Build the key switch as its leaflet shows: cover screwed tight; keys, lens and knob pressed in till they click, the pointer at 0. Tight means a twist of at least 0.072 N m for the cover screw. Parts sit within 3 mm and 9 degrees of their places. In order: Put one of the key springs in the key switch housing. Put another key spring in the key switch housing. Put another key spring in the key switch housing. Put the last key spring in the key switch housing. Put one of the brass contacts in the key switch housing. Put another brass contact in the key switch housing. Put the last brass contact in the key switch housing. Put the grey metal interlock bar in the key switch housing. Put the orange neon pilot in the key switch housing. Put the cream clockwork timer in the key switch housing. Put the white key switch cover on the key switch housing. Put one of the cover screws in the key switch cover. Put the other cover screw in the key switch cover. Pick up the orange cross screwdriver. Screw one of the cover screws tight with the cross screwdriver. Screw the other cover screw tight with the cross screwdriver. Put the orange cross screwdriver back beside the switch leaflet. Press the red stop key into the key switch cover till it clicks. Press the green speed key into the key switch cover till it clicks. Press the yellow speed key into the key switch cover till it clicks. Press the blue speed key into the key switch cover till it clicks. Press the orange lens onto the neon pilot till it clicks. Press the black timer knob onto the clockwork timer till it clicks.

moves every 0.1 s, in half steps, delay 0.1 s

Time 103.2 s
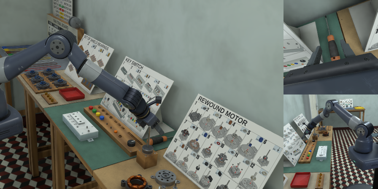C522 R531671560555576535554500416056e429577547

R497522500
R497508500
hold
hold
hold
R497508500
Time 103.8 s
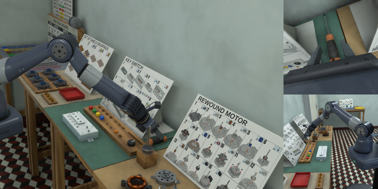C522 R532675560556575535554500416056e431581547

R499520502
R499530502498498499500
R499530502
R499526502
R499520502
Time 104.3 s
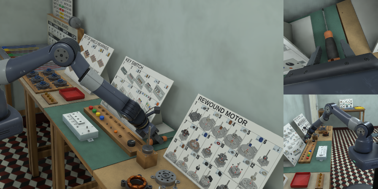C522 R532682561556575535554499416056e433585547

R497510500
hold
hold
R498498499500500500460
R498498499500500500460
R499498502501500498460
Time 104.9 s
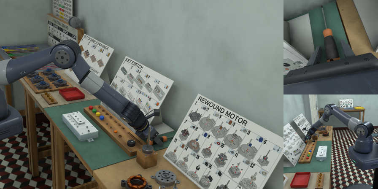C522 R532684561556575535554499416052e434587547

R499498502501500498460
R498498499500500500466
hold
R498496499
R497486500
